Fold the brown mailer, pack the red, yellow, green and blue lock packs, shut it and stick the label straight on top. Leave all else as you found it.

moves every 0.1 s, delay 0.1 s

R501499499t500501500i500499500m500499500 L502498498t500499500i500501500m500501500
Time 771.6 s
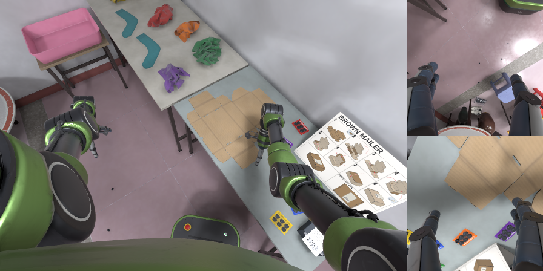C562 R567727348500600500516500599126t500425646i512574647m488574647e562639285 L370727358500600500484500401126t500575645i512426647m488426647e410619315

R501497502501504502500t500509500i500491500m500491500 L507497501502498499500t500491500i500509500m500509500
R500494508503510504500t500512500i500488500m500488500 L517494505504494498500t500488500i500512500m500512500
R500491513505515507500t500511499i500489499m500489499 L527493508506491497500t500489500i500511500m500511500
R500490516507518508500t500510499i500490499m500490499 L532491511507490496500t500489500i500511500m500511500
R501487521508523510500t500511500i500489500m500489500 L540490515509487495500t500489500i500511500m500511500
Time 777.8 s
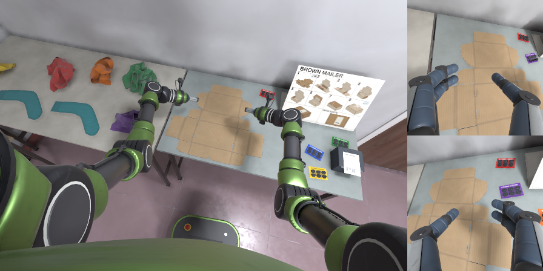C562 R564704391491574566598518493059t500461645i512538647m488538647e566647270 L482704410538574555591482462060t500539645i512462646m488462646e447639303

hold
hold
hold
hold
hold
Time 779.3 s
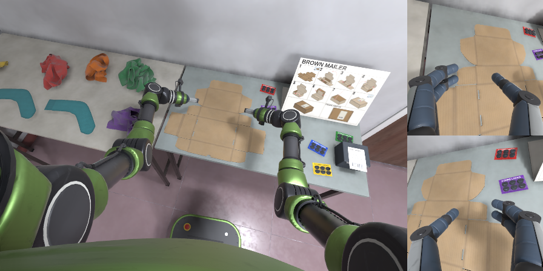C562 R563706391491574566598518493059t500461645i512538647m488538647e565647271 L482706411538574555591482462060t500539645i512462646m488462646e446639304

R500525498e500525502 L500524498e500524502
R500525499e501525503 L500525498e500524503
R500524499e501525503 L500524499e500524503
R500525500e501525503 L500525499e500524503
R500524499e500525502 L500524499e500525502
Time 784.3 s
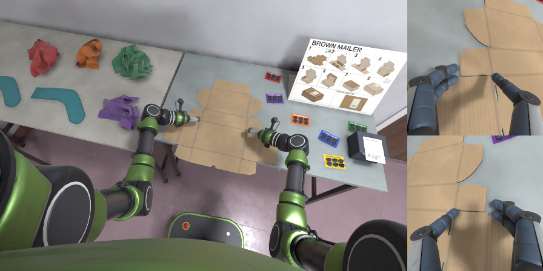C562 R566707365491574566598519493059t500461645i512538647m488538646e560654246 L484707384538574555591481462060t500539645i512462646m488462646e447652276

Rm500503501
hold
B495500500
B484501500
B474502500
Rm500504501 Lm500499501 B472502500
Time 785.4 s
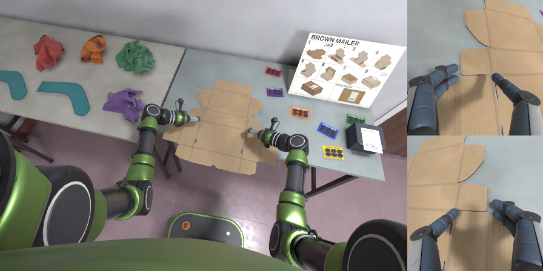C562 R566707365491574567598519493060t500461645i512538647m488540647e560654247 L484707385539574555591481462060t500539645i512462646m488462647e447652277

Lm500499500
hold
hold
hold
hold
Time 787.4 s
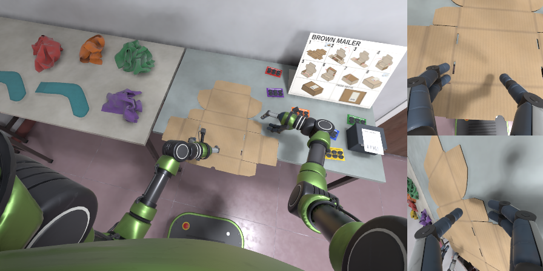C562 R576702374448575540563565459045t500468645i512531646m488531646e576645272 L501702341512581557597504474090t500554645i512447646m488447647e439652237

L506523483
R498501500 L501526494
L500523498
L500515499500500500500
hold
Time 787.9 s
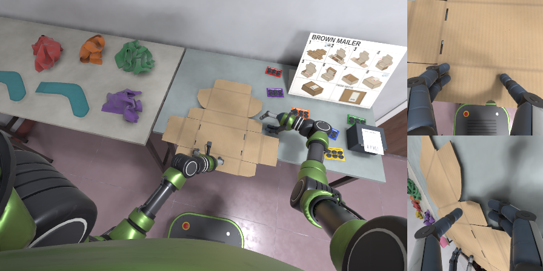C562 R575705374446574539560567457045t500468645i512531646m488531646e577643274 L505711333508582557597507476090t500554645i512447646m488447647e435651235

hold
hold
R489500501t500504500i500496500m500496500
R479501503t500505500i500495500m500495500
R471501504t500505500
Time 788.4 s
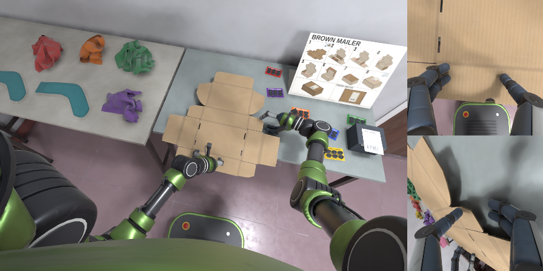C562 R574705374446574539561567457044t500469645i512530646m488530646e577644274 L505713333508582557597507476090t500554645i512447646m488447647e435652235

R470501504t500505500i500495500m500495500 L499498499t500501500
R479500503500499499500t500505500i500495500m500495500 L499489499
R489500501499497499500t500505500 L500480501
R496499499498496498500t500505500i500495500m500501500 L502477511
R499499499498495497500t500505500i500496500 L504480524
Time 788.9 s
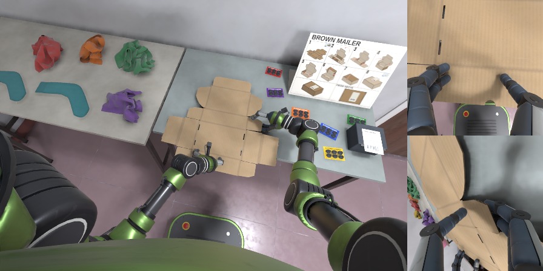C562 R564706376446575538562566457028t500477645i512523646m488524647e573645273 L505710333508582557597507476090t500554645i512447646m488447647e435651235

R500499499498495497500t500505500i500495500m500501500 L506486540
R500498499498495497500t500505500i500501500 L507491552
R499499499498496497500t500505500 L508496556
R499499499498496497500t500505500i500502500 L507500552
R499499499499495497500t500505500 L505509535
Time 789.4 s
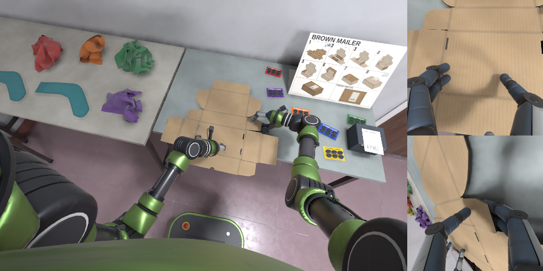C562 R564706376447578532567562460021t500485645i512521647m488525647e573643276 L507704350508582557597507476090t500554645i512447646m488447647e443654247

R500498498499495497500t500505500 L502516517
Rt500505500 L500520504
Rt500505500 L499517500
R499499499t500501500i500498500m500499500 L499512499t500499500
Rt500503498i500495499m500496499
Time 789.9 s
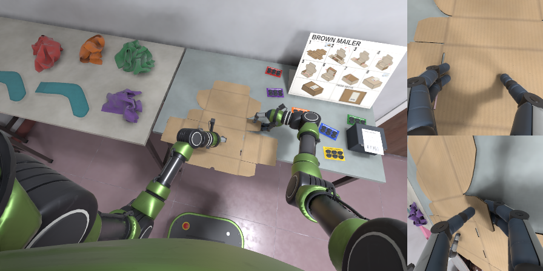C562 R564706375448581528571559462014t500492645i512522647m488525647e574642278 L509709359509581557597506476090t500555645i512447646m488447647e448654255

Rt500505497i500493498m500493499
Rt500506497i500493498m500493499 Lt500500501
Rt500505498i500493498m500494499
Rm500495499 Lm500501501
Rt500503499i500495499
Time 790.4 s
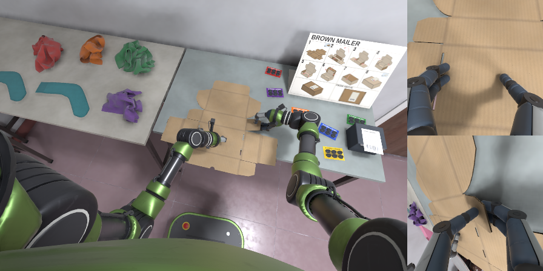C562 R564706376448581528571559462002t500498642i512516646m488519646e574642279 L509709360509581558597506476090t500554645i512447646m488446646e448654256

Rm500496499
Lm500502501
R499497500499499498500t500506497i500493498m500494498
R496491500496494492500t500512494i500488496m500489496
R491485499493491486500t500514492i500487495m500487495
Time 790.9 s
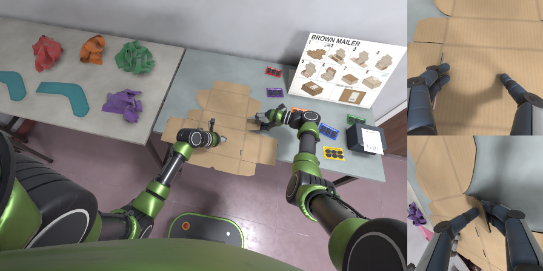C562 R564705376449582527572558463000t500499642i512514645m488518646e574642279 L509709360509581558597506476090t500554645i512447646m488446646e448654256

R486481500492489481500t500514492i500487495
R483481499493491479500t500514492m500487495
R480481496497492478500 Lm500502501
R479483491500493478500
R479485487503494479500 Lt500500501
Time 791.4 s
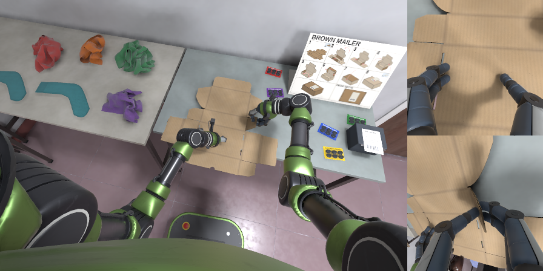C562 R558699375472595515590532470000t500500642i512513645m488516646e568643279 L509709360509581558597506475090t500554645i512447646m488447646e448654255

R479488484505495481500
R479491481506497483500
R479494479507500485500t500516491m500489496
R479497478507505486500
R479501478508510488500
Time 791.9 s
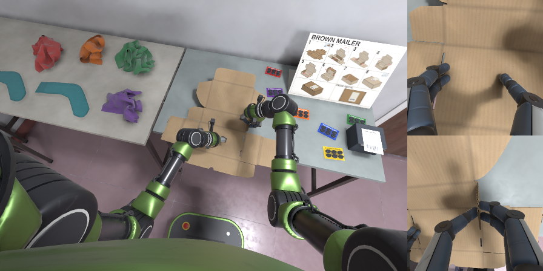C562 R550695368498597522597508475000t500499643i512514645m488515645e560649268 L509709360510581557597506475091t500555646i512447646m488447646e448654255

R479505480508516490500
R479508482508519492500 Lt500499501
R480511485508522494500 Lm500502502
R481513488507524496500t500517489m500490496
R482514492506525497500
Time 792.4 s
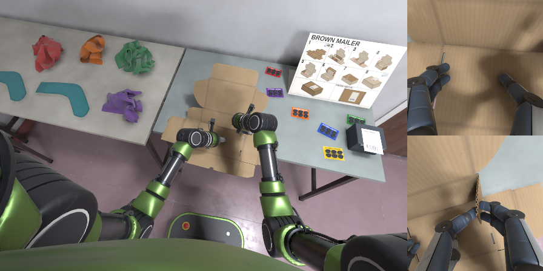C562 R543697362519593532587499451000t500499644i512514645m488515646e555653252 L509709360510581558597506475091t500555646i512447646m488447647e448654256

R483515495505526497500
R484517498504525497500 Lt500497500i500503500m500502500
R486517499503522498500 Lt500494501i500506501m500504500
R491513500502514499500 Lt500491501i500507501m500506500
Lt500492500i500504500
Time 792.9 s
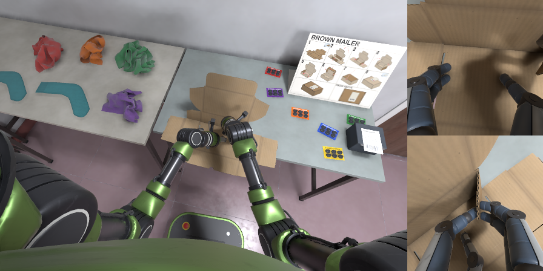C562 R537702361535589530565500424000t500500643i512515644m488515646e553653248 L509709360510581558597506475089t500554646i512451647m488447647e448654256

R497507499 Lt500494500i500500499m500505500
Lt500495500i500497499m500504500
R498506499 Lt500497501i500496500
Lm500503501
R498507499t500520486i500482494m500487494 Lt500498501i500498500
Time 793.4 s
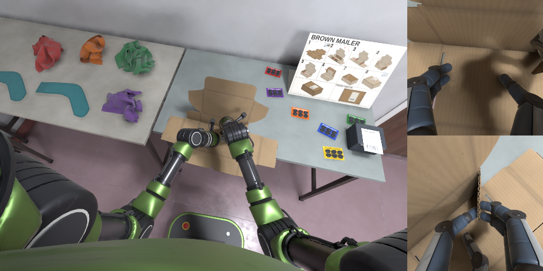C562 R537702361537588529562500422000t500500643i512515645m488515646e552653249 L509709360510581558597506475089t500554645i512450647m488446646e448654256

R498509499t500521485i500481494m500486494 Lm500502501
R498511499 Lt500498501i500499500
Ri500480494 Li500499500
hold
Li500499500
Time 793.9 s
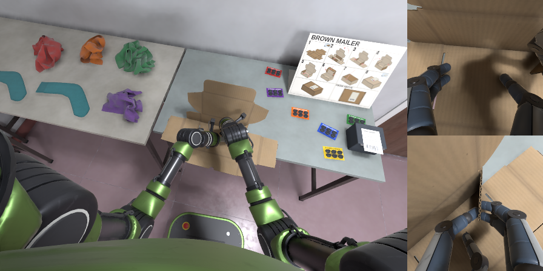C562 R537703361537588529562500421000t500501642i512516645m488514645e553653249 L509709361510581558597506475090t500555645i512449647m488447646e448654257

Lt500498500
Lm500501500
L497509500
R500509500 L490497502497500501500
R500511500 L479483506495500500500t500498501
R500512500 L462477513492501498500
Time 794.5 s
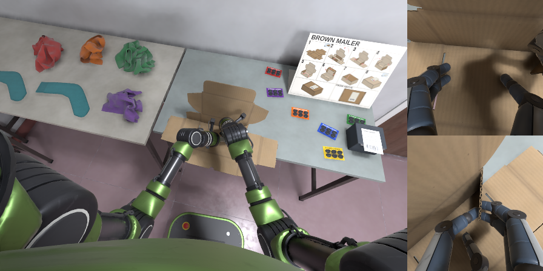C562 R537703361537588529562500421000t500501642i512516645m488514645e552653249 L508709360509582557597506475090t500555645i512448647m488448646e448654256

R500512500 L448478519490502497500t500501500i500499500m500499500
R501511499t500518488m500483493 L438485522488503496500t500501500
R501512498 L434488523488503496500
Rt500517489i500480492 L434490525487503496500
R501513498 L436491527487503496500
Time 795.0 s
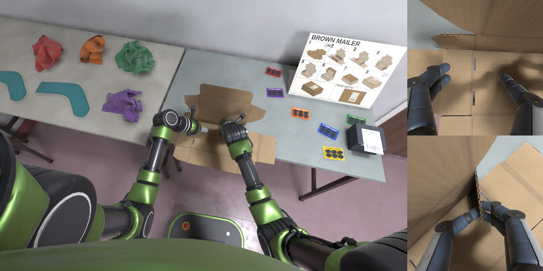C562 R536704361537588530562500422000t500502641i512515645m488516646e553653249 L487701367515588544596498472090t500554645i512448647m488447646e449654263

R501514498 L440491534487502497500
L446491542487502498500
L458493548489501500500
L472495552491501501500
L491499552493501501500
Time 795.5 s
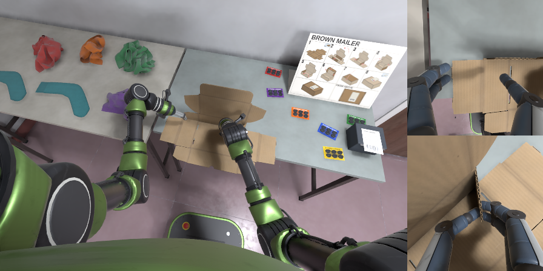C562 R537704361537588530562500422000t500502641i512515645m488516645e553653249 L463698382521594527594487470090t500554645i512448647m488447646e444648287

L507502550495500501500
L522508534497500501500
L531512515
L529514493
L521513478502500500500
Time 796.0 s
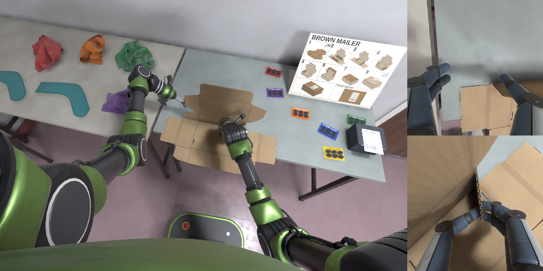C562 R537704361537588529562500422000t500503641i512516645m488517645e553653248 L465700399520596519594486470090t500554645i512448647m488447646e444637308

L509511466505500498500
L501507458509500497500
L502504454512499497500
L509502453514498497500
L520501458515497498500
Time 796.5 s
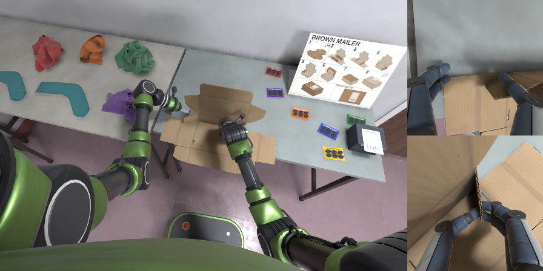C562 R537704361537588530562500422000t500502641i512516645m488517645e553653248 L470704386522593528594487469090t500554645i512448647m488447646e446647290

L530500464515496499500
L539499474515493501500
L545499483514491502500
R501514497498500502500 L547498495512488505500t500508499
L547499505510486507500t500514499
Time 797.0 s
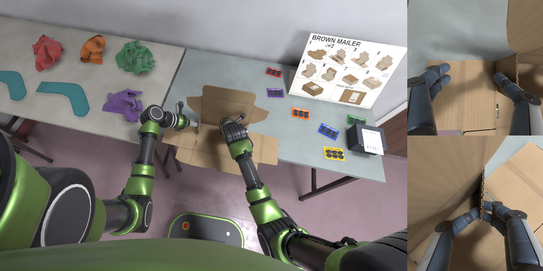C562 R538704362538588530562500422000t500502641i512518645m488515645e553653249 L482703373520585549596492475079t500543646i512447647m488447646e449654264

R499513496 L533496509507489506500t500515499
Lt500517499
L506499503t500510498
R499514496 Lt500505499
Lt500502499
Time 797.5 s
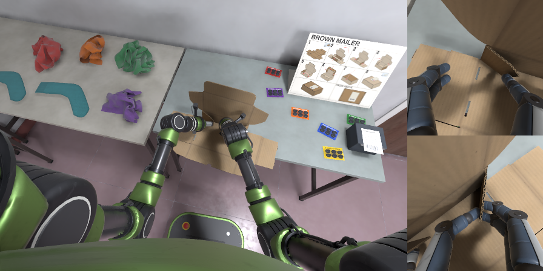C562 R537704361537588529562500421000t500502641i512518645m488515645e552653249 L493702374507581558599500487095t500559645i512447647m488447646e449654261

Lt500499500
Lt500498500
Lt500497500
L499501502t500496501
Lt500496501
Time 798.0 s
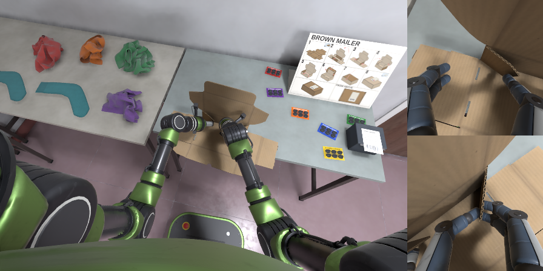C562 R537705362537588529562500421000t500502641i512518645m488515645e552653249 L493702375507581558599500487095t500559644i512447647m488447646e449654261

Lt500496501
hold
Lt500498500
hold
Lt500499500
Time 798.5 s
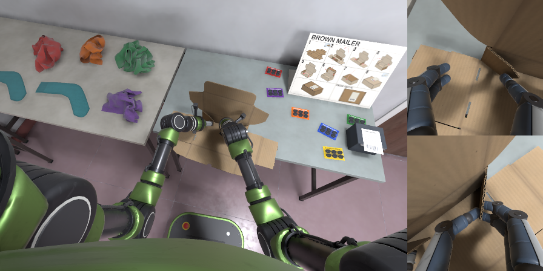C562 R537705362537588529562500421000t500502641i512518645m488515645e552653249 L493702375507581558599500487090t500554645i512447647m488447646e449654262

hold
L491502498498503498500
L472504491495509496500
R499512496498499502500 L455500488491514493500
R499509497496499502500 L449488490489515493500t500501500
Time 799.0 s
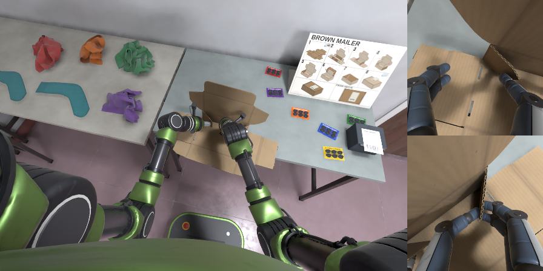C562 R537705362537588529562500421000t500502641i512518645m488515645e552653249 L490703374511582556599498483089t500553645i512447647m488447646e449654261

R499507498494499503500 L454478494487511491500
R500504498493499503500 L465476494485503488500
R500502498494500503500 L475482492482494483500
L482490491479487479500
L486496490478483476500
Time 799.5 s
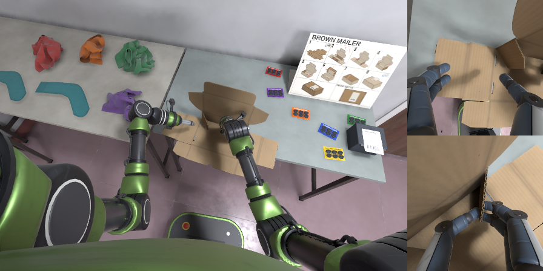C562 R537704361535591523562496422000t500502641i512517645m488515645e552653251 L473696369531587538594478475089t500554645i512447647m488447646e447653266

Ri500479493m500483493 L487499489477482474500
L488500489477481474500
L488500489477481474500
L488501489477481474500
L488501489477480474500
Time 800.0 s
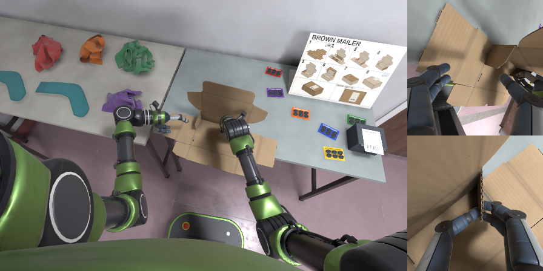C562 R537704360535591522562496421000t500502641i512517646m488515646e552653251 L468695364556581520580442513089t500554645i512447647m488447646e444653267

R500505499500499501500 L488501489477480474500
R500508498502499500500 L488502488478480474500
R500511497504499500500 L489502487478481474500
R500513497505500499500 L489502487478481474500
R500514496504500500500 L491501490481484478500
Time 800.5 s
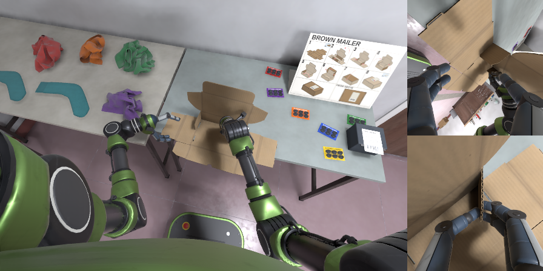C562 R537704361535590525562498422000t500502641i512517646m488515645e552653250 L463696360579559516543428555089t500554645i512447647m488447646e444654264

L494502494488490486500
R500514497
L500501500498499499500
hold
hold
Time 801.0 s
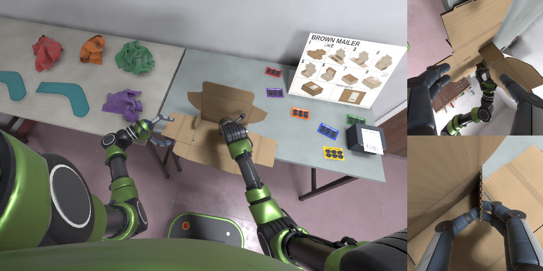C562 R537704361537588529562501421000t500502641i512517645m488515645e553653249 L461696357587545519520433571089t500554645i512447647m488447646e444654261

L500517506500501500500t500503500i500497500m500497500
L501533511500503500500t500512500i500488500m500489500
L506539512t500519500i500480500m500481500
L513533507500503501500t500514501i500487501m500487501
L518517500t500510499i500490499m500490500
